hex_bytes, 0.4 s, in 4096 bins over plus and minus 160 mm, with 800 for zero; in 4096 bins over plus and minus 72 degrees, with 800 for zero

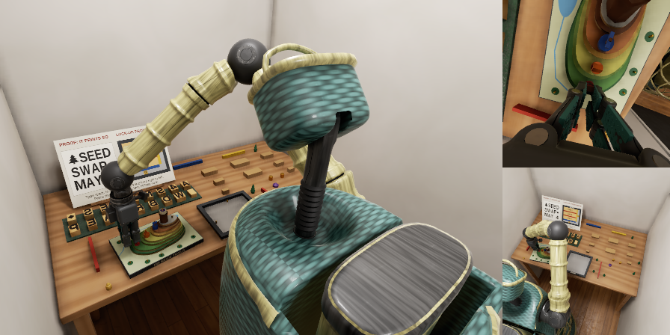R -355 669 699, 0 100 0, 65 0 -76, 12. Base. Camera 740, 2 49 87, 100 -5 0

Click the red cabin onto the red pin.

803801831800800800FFB800800800
